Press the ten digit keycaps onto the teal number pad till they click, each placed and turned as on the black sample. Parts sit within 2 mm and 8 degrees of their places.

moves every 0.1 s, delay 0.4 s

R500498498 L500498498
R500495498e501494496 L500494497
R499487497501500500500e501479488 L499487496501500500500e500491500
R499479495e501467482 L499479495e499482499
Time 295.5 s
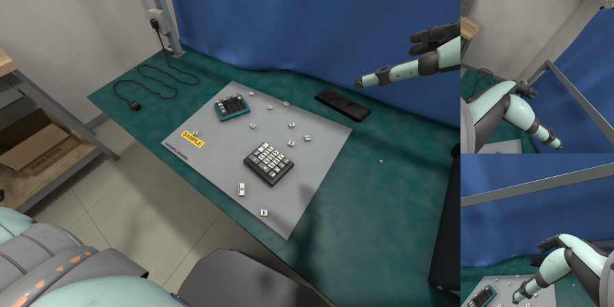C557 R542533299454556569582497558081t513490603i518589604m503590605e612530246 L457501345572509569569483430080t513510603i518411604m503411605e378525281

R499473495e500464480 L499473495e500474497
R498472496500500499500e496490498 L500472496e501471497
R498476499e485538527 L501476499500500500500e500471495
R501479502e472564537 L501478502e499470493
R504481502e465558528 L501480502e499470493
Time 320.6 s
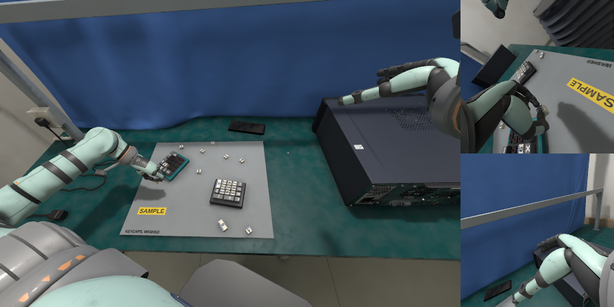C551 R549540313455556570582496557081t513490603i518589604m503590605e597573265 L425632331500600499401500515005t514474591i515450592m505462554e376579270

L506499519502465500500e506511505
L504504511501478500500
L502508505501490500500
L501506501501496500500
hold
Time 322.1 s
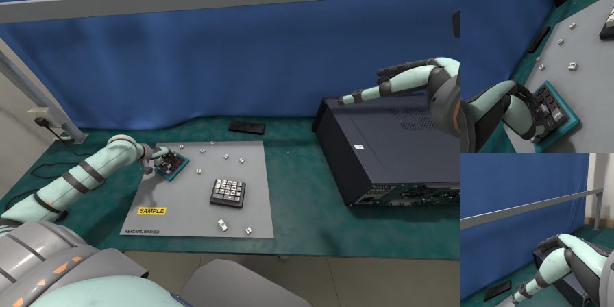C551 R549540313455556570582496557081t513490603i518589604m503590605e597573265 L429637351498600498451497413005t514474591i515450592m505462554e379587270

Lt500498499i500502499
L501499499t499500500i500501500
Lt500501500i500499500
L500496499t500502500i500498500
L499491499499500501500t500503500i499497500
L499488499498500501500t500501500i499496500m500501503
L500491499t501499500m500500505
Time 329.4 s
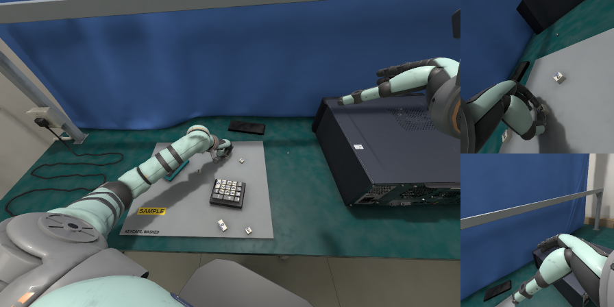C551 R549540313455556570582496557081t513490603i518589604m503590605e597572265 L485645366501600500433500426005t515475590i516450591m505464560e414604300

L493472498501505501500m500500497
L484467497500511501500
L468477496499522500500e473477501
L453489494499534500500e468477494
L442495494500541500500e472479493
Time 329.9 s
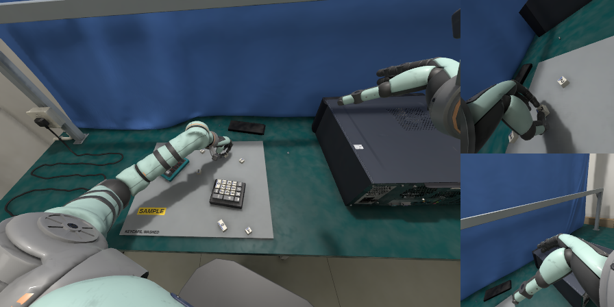C551 R549540313455556570582496557081t513490603i518589604m503590605e597572265 L485640366500600500432500426005t515475591i515450592m505464557e413603301

L438498494500544500500e481482496
L437498493500545500500e489483502
L439498493500544500500
L446498494499540500500
L454499495499533500500
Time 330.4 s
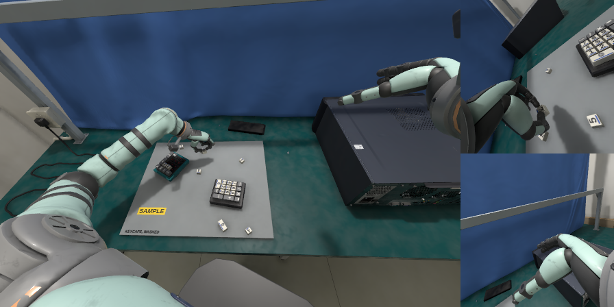C551 R549540313455556570582496557081t513490603i518589604m503590605e597572265 L465632364499600500406499466005t515475591i515451592m505464555e399591300

L471505496500521501500
L486508497500510501500
L495506497
L499501498500501501500
hold
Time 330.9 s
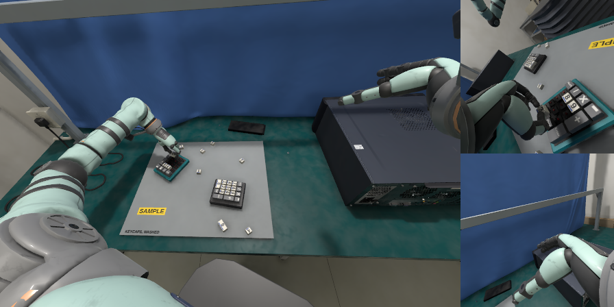C551 R549540313455556570582496557081t513490603i518589604m503590605e597573265 L435632361501600500408501540005t515475591i515451592m505464555e396583303

hold
L500500500501500502500
L501502500502501504500
L501505499
L501506499
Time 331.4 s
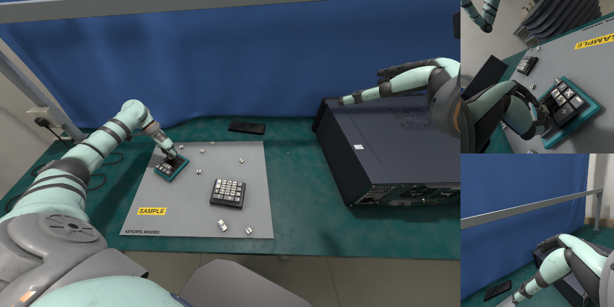C551 R549540313455556570582496557081t513490603i518589604m503590605e597572265 L431635360500600500413500549005t515475591i515451592m505464555e397583304

L500503499
L500500499
hold
hold
Lt500497499m500499500
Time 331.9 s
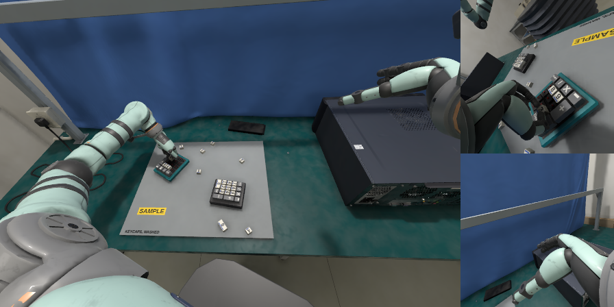C551 R549540313455556570582496557081t513490603i518589604m503590605e597573265 L431638361497600502413496549005t515475591i515451592m505464555e398584304

L501499498t500499500i500501500
Lt500501500i500499500m500501500
L500496499t500502500i500498500m500501500
L500491500500500501500t500503500i500497500
L501488500501500502500t500501500i499496500m500500503
L501491499t500499500m500500505
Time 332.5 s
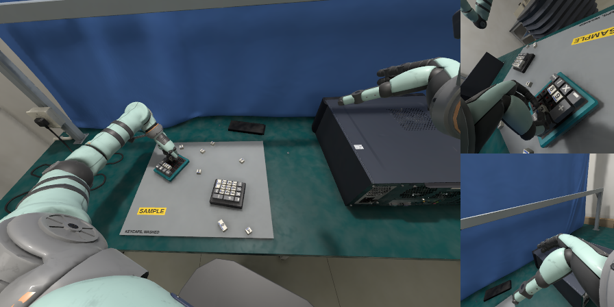C551 R549540313455556570582496557081t513490603i518589604m503590605e597572265 L431638361497600502413496549005t515475591i515451592m505463555e398584304

Lm500500505
Lm500500505
hold
Lt500497500i500503500
L500502500t500495500i501506500m500499501
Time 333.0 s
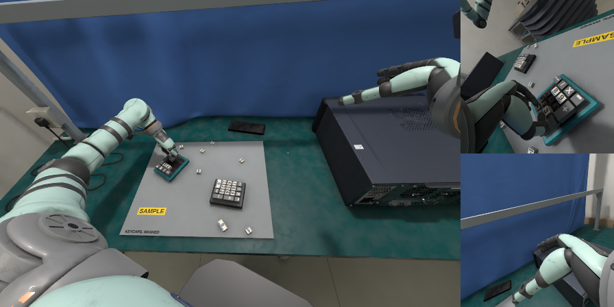C551 R549540313455556570582496557081t513490603i518589604m503590605e597572265 L431635361495600503413494549008t515476591i515446592m505464558e397582304

L499505501t500496500
L499504501i501506500
Lt500499500i501506500
L501501499t500498500i501506500
L500504498t500497500i500504499
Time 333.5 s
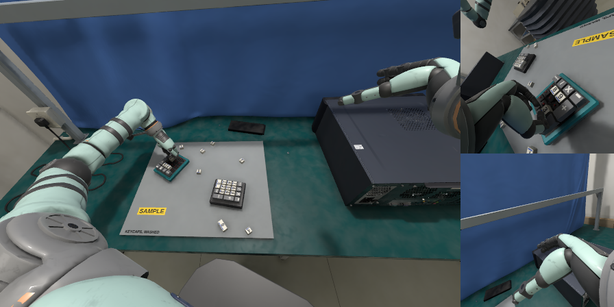C551 R549540313455556570582496557081t513490603i518589604m503590605e597572265 L431636361495600503413494549003t515472591i515449592m505464562e397583304

L499508499t500496500
L498512499500500500500t500496500
L498512499t500496500i500500501
L498509499
L499495499
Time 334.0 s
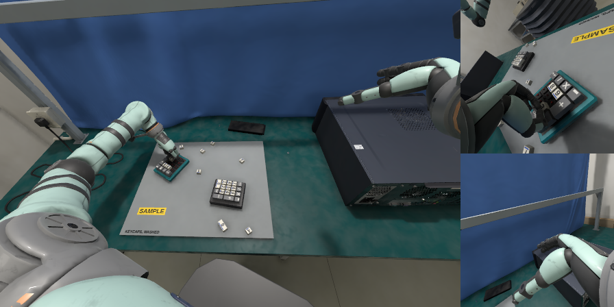C551 R549540313455556570582496557081t513490603i518589604m503590605e597573265 L431639362495600503413495549000t515469591i516458591m505463562e398584305

L500480499
L501479499i500500501
Lt501497498i501503498
Lt501496497i501505497m500500497
hold
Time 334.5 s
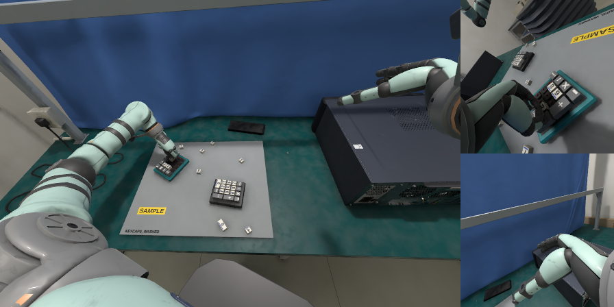C551 R549540313455556569582497557081t513490603i518589604m503590605e596573265 L430637362495600502413495549000t514467591i516457591m506463562e399584305

L502499499i500504498
L507498499500501499500t500501499i499499499m500501500
L515498498500502499500t500508501i499489501m500500502
L532498497500504500500t500514500i498483500
L549497497500506500500m500500502
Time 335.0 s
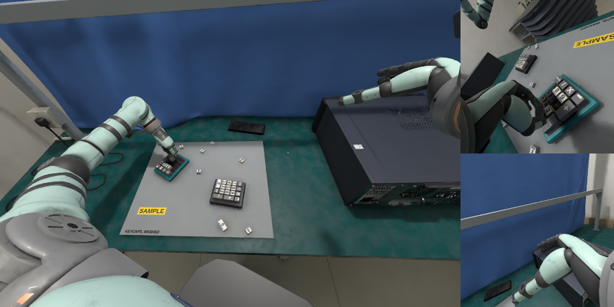C551 R549540313455556570582496557081t513490603i518589604m503590605e597572266 L430634362495600503413495549000t515466590i517458591m506463560e397582305

L560498497499507499500
L565498497499508498500i499496500
L566498496500508498500
L566497496500508498500
L566497496499508499500
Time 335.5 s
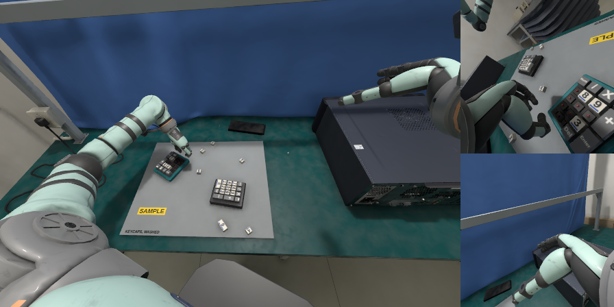C551 R549540313455556570582496557081t513490603i518589604m503590605e597572265 L448634361496600502417496556013t514479590i514443591m506464562e402584308

L565498496499508499500
L559499496500508498500
L549500496500506498500
L531505497500504499500
L514510498
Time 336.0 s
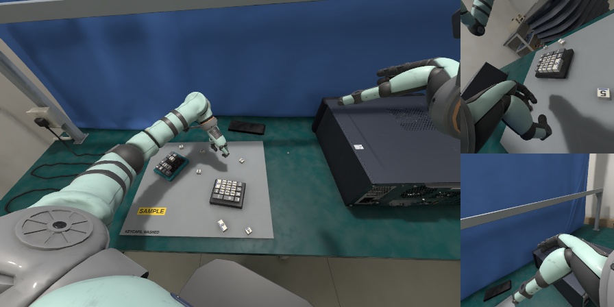C551 R549540313455556570582496556081t513490603i518589604m503590605e597572265 L484633360499600500427499568016t514480590i514440591m506464562e424588318

L505507499
hold
hold
hold
L498509498t500498500i500502500
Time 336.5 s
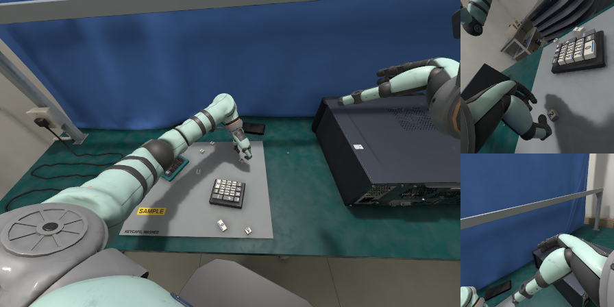C551 R549540313455556570582497557081t513490603i518589604m503590605e597572265 L503637359500600500433500574016t514480590i514440591m506464562e444588322

L498518498t500499500i500501500
L499517498t500496499i501503499m500500498
L499512498501499501500t500499500i500501500m500500501
L500505498t500499500i500502500m499500500
L500500498500500500500i500501501m500500501
Li500501500
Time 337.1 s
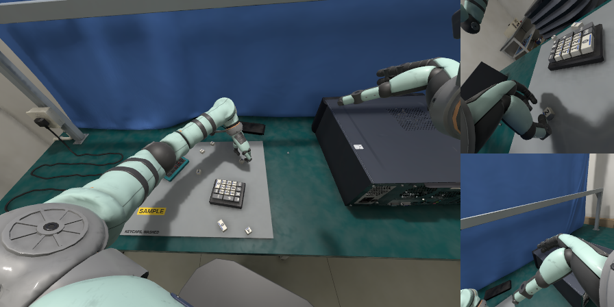C551 R549540313455556570582496557081t513490603i518589604m503590605e597572265 L503642359501600500433500574014t514480590i514441591m506464562e446590321

L500498499t500497499i500503499m500500498
Lt499500500i500501500m500500501
Lt500499501i500501501m500500501
Lt500497501i500504501
hold
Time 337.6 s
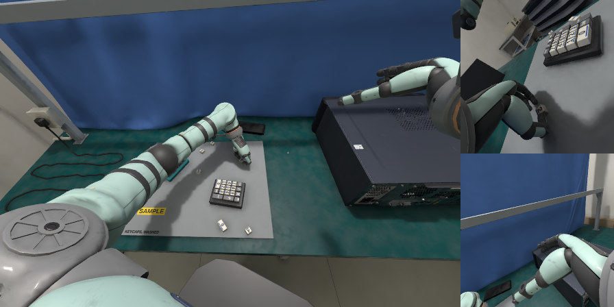C551 R549540313455556570582496557081t513490603i518589604m503590605e597572265 L503645359500600500432500574011t514478590i514444591m505464562e446591320

Lt501496500i501505500
Li501505500
Lt500498500
Lt500501499i500501499
Lt500499498i500503498m500500498
Lt500498498m500500497
L500498499t500496499i500504499
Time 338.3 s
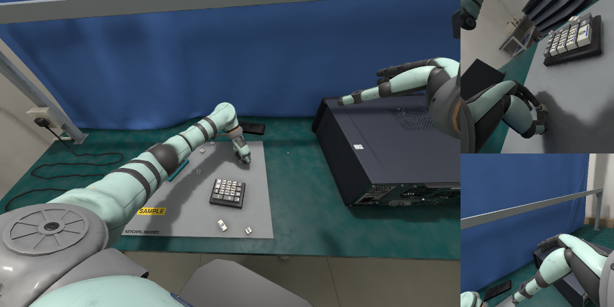C551 R549540313455556570582496557081t513490603i518589604m503590605e597572265 L503645359500600500432500574004t515474591i515449592m505464563e447591320

L500496499i501504499m500500497
L500489499m500500497
L499481498t501495498i501504498
L493472498500499500500m500500497
L484467498500498500500
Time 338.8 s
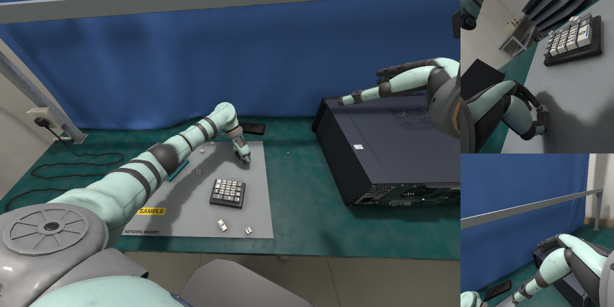C551 R549540313455556570582496557081t513490603i518589604m503590605e597572265 L503645359500600500432500574005t514474590i515450592m505464560e447591320

L469476498500496500500e469498498
L454489498500494500500m500499498
L443496499499492500500
L438498499499492500500
L438499498500492500500
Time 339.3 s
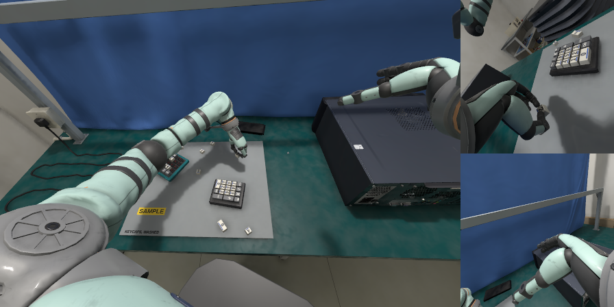C551 R549540313455556570582496557081t513490603i518589604m503590605e597572265 L497633359500600501431499572004t515474591i515450592m506464556e439588322

L438499497500492500500
L438499497499492500500
L439498498499492500500
L446498498500493501500
L457500498500494501500
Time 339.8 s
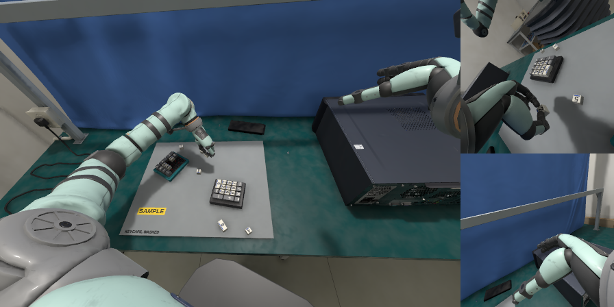C551 R549539313455556569582496557081t513490603i518589604m503590605e597572265 L465632358500600501421500561005t515474591i515450592m506463554e413587314

L473505498500496501500
L488508499
L497505499
L500500499500500500500
hold
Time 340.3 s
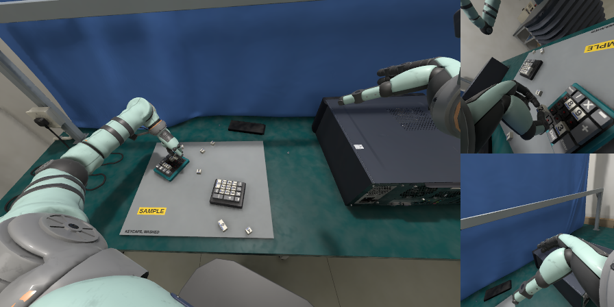C551 R549539313455556570582496557081t513490603i518589604m503590605e597572265 L437632358500600500413500549005t515474591i515450592m506463554e396582303

hold
L501501499501500502500e504505501
L502504500502500503500
L502505499
L501506498500500501500
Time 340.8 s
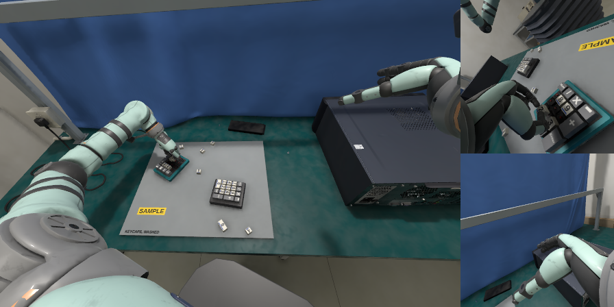C551 R549540313455556570582496557081t513490603i518589604m503590605e597572265 L435634357500600500413500549005t515474591i515450592m506463554e395583302

L500504499500500501500
L500500499
hold
hold
Lt500497499
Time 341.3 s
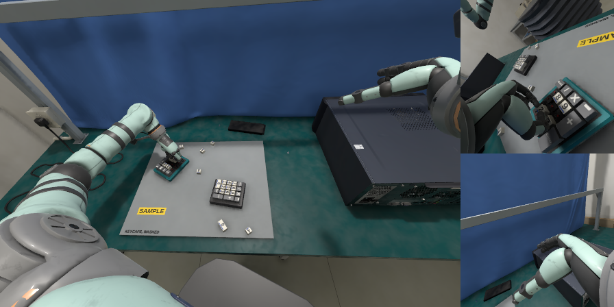C551 R549540313455556570582496557081t513490603i518589604m503590605e597572265 L435638358497600501413497549005t515474591i515450592m506463554e397585302

L500499499t500499500i500501500
Lt500501500i500499500
L501496499t500502500i500498500
L501491500501500501500t500503500i500497500
L501488500t500501500i499496500m500501503
L501491499t500499500m500500505
